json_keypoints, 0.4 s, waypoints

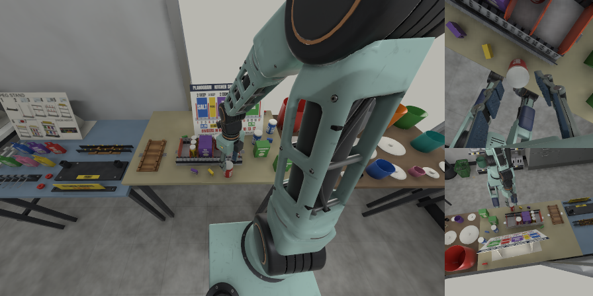R 361 74 914, 0 -1 -100, 67 -74 0, 64. Base. Camera -4 130 1477, 62 -4 -78, -7 -100 0
{"arm": {"points": [360.9, 75.2, 1033.7, 332.6, 105.2, 913.5, 388.4, 42.9, 913.9]}, "base": [0.0, 0.0, 0.000]}

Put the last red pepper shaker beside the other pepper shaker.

{"arm": {"points": [360.9, 75.2, 1021.7, 340.2, 97.1, 901.5, 381.4, 51.1, 901.9]}}
